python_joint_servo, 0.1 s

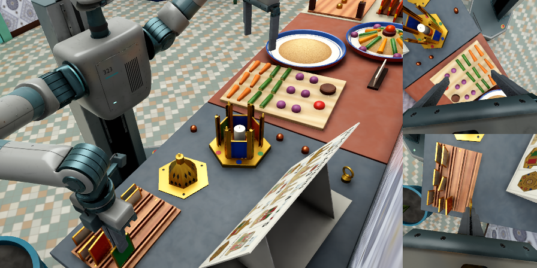R joints 124 52 -118 84 -70 92 -73, 632 -429 109, 0 0 -100, 98 19 0, 3. L joints 151 51 -124 105 -52 98 -64, 482 338 242, 0 0 -100, -94 34 1, 128. Torso joints 486. Base. Camera 1076 -572 794, -53 52 -67, 75 66 -8
right.servo_j([2.170, 0.905, -2.052, 1.470, -1.217, 1.612, -1.273])
right.gripper.move(0.003)
left.servo_j([2.636, 0.890, -2.172, 1.839, -0.915, 1.704, -1.125])
left.gripper.move(0.128)
torso.move(0.486)
base.move(0.000, 0.000, 0.000)

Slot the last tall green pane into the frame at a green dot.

right.servo_j([2.235, 0.834, -2.028, 1.410, -1.158, 1.696, -1.257])
right.gripper.move(0.000)
left.servo_j([2.635, 0.891, -2.172, 1.838, -0.915, 1.704, -1.126])
